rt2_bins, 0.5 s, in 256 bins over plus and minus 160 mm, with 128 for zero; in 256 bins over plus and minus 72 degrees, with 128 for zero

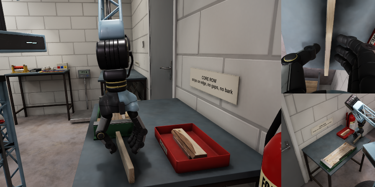R 650 -32 52, 4 2 -100, 85 53 5, 40, tips 0 -33 176, 30 30 178, 0 31 178, -30 30 178. Camera 855 -524 336, -27 94 -22, 96 27 -3

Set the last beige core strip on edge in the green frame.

0 127 127 128 128 128 128 216 128 134 128 128 121 128 128 122 128 128 121 128
